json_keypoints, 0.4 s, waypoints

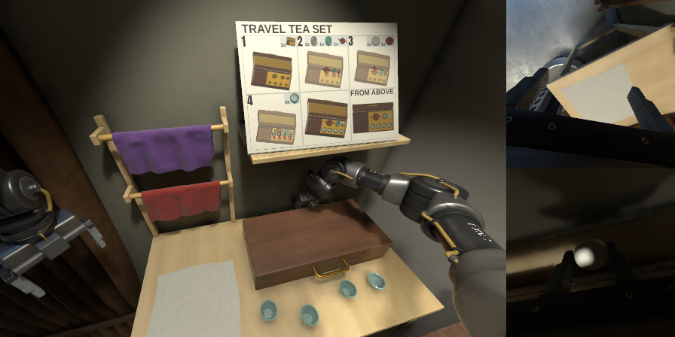R 648 -379 67, 40 -1 -92, -2 -100 0, 44. L 448 317 262, 0 0 -100, 75 -66 0, 110. Base. Head -14 35. Camera 135 -22 681, 79 -20 -58, -25 -97 0
{"right": {"points": [599.4, -377.9, 177.0, 648.5, -347.2, 67.2, 647.0, -411.1, 67.2]}, "left": {"points": [447.7, 317.2, 381.6, 496.4, 274.6, 261.5, 398.7, 360.3, 261.8]}, "base": [0.0, 0.0, 0.000], "head": [-0.249, 0.619]}

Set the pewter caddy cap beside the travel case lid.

{"right": {"points": [561.5, -377.6, 208.1, 640.2, -348.4, 117.1, 639.1, -409.4, 117.1]}, "left": {"points": [447.3, 316.9, 381.8, 496.2, 274.6, 261.6, 398.5, 360.4, 262.0]}}
